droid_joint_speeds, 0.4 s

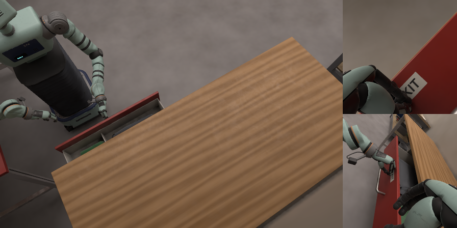R joints 79 46 -43 101 100 -86 29, 562 -42 255, 0 0 -100, 49 87 0, 26, tips 13 20 104, 17 59 105, 3 58 105. L joints 26 24 -14 97 -23 -24 59, 647 204 104, 75 -9 -65, -64 8 -76, 0, tips 12 -32 103, 18 -39 105, 4 -37 103. Torso joints 130. Base. Camera 1327 297 1424, -35 18 -92, 52 86 -3

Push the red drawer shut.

[0.00, 0.00, 0.00, 0.00, 0.00, 0.00, 0.00, 0.68, 0.000, 0.000, 0.000, 0.000, 0.000, 0.000, 0.000, 0.000, 0.000, 0.33, -0.15, 0.11, -0.49, -0.15, 0.20, -0.03, 1.00, 0.000, 0.000, 0.000, 0.000, 0.000, 0.000, 0.000, 0.000, 0.000, 0.000, 0.000, 0.000, 0.000]
